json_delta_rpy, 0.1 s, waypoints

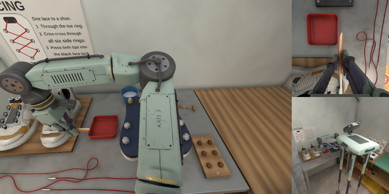R 515 323 95, 5 -19 -98, -99 -16 -1, 11. Base. Head 6 40. Camera 241 9 520, 76 8 -64, 10 -99 0

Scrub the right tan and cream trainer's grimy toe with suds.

{"arm": {"position": {"x": 1.7, "y": -0.9, "z": 0.0}, "rotation": {"roll": -0.6, "pitch": 0.0, "yaw": 1.3}, "grip": 0.00}, "base": {"forward": 0.1, "left": 0.2, "turn_left": 0.0}, "head": {"pan": 0.0, "tilt": -0.1}}
